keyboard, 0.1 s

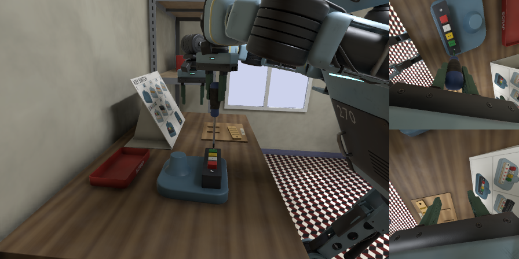R -3 182 905, 1 100 0, -100 1 9, 58. L 64 121 686, 1 100 0, -80 1 60, 29. Base. Camera 364, 1 31 95, 100 -2 0

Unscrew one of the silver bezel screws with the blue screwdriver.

L> e12 x29
